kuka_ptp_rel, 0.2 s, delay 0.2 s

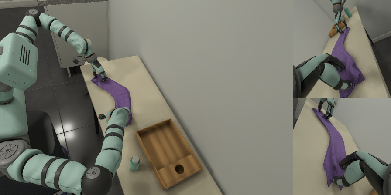R joints 119 71 -99 115 -111 42 -157, 568 -102 835, 3 3 -100, 71 70 5, 33, tips 12 17 104, 18 62 105, 4 61 105. L joints 110 91 -92 121 114 -42 6, 527 202 836, 2 -3 -100, -59 81 -4, 36, tips 12 -13 104, 17 -61 105, 4 -62 105. Torso joints 93. Base. Camera 352 -587 1690, 35 52 -78, 91 -40 14

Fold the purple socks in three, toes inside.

R: PTP_REL {A1 -0.01, A2 -0.53, A3 0.09, A4 -0.64, A5 0.25, A6 0.02, A7 -0.20}
R: GRIP(19.8)
R: SET_thumb({thumb_x -0.1, thumb_y 1.4, thumb_z 0.1})
R: SET_index({index_x 0.0, index_y -3.6, index_z 0.1})
R: SET_middle({middle_x 0.0, middle_y -2.7, middle_z 0.0})
L: PTP_REL {A1 0.03, A2 -0.51, A3 0.07, A4 -0.46, A5 0.00, A6 -0.07, A7 0.12}
L: GRIP(23.0)
L: SET_thumb({thumb_x 0.5, thumb_y -1.4, thumb_z 0.0})
L: SET_index({index_x 0.0, index_y 3.0, index_z 0.1})
L: SET_middle({middle_x 0.0, middle_y 3.1, middle_z 0.1})
